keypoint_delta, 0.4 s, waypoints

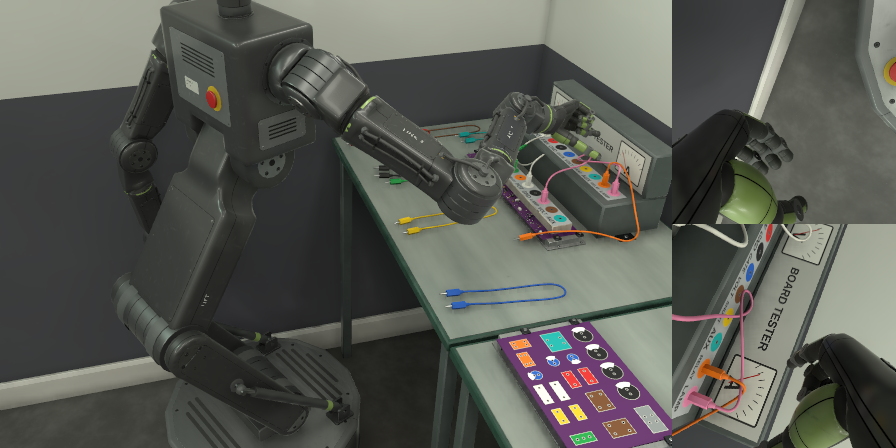R 542 677 1317, 87 41 -26, 28 1 96, 61, tips 17 -3 125, 15 101 125, 7 43 74, -10 40 66, -21 39 60. L -523 1230 1412, -33 65 -68, 6 -71 -71, 36, tips 15 -21 124, 21 -72 126, 4 -73 125, -12 -73 122, -27 -75 109. Base. Camera 1668, 0 55 83, 100 1 0

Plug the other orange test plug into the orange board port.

R500500500497500490503500510t498493498i501503499m500500500r500500500l500500500 L500500500500497497500503503t500500500i500500500m500499500r500500500l500499500 B500500500
